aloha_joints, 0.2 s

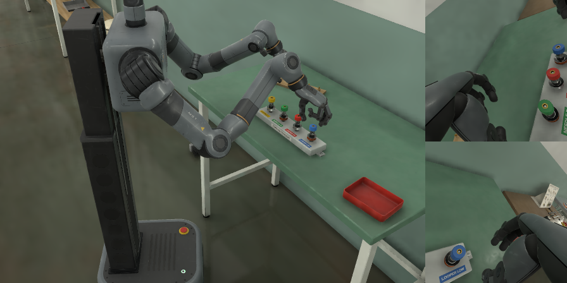R joints 37 13 -31 97 -2 -103 60, 622 -93 153, 0 0 -100, 91 -40 0, 42, tips 17 19 123, 26 77 124, 6 79 124, -13 40 66. L joints 24 25 -18 116 21 -92 25, 584 166 156, -1 0 -100, -99 17 1, 26, tips 17 -17 109, 27 -74 109, 6 -44 75, -13 -40 67. Torso joints 696. Base. Camera 238 -1312 946, 3 81 -58, 100 -4 -1
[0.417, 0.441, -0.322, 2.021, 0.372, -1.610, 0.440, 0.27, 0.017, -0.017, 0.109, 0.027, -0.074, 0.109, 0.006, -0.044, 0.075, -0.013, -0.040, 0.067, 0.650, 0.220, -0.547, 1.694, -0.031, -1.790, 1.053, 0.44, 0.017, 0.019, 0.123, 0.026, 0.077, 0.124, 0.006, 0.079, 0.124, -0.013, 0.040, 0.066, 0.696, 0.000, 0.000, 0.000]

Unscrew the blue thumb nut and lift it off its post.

[0.436, 0.432, -0.332, 1.963, 0.376, -1.556, 0.422, 0.17, 0.018, -0.022, 0.107, 0.027, -0.070, 0.108, 0.006, -0.044, 0.074, -0.013, -0.040, 0.066, 0.789, 0.211, -0.662, 1.545, 0.037, -1.823, 1.271, 0.41, 0.017, 0.020, 0.123, 0.026, 0.075, 0.125, 0.006, 0.077, 0.124, -0.013, 0.040, 0.068, 0.696, 0.000, 0.000, 0.000]
